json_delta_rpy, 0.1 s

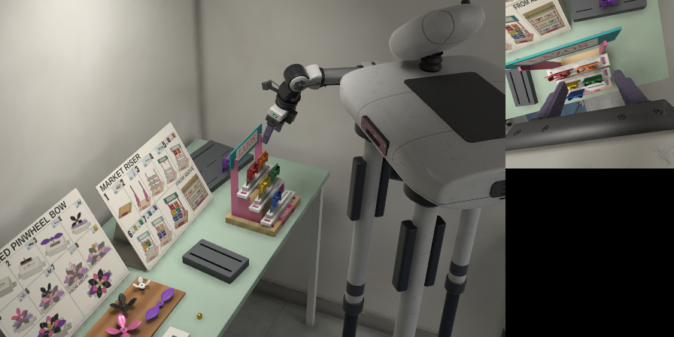R 635 246 1060, 24 25 -94, 72 -69 0, 77. Base. Camera -1135 778 2113, 81 -22 -54, -26 -97 0

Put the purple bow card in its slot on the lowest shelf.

{"arm": {"position": {"x": 20.5, "y": 5.3, "z": 6.7}, "rotation": {"roll": -0.9, "pitch": 0.8, "yaw": -0.4}}}
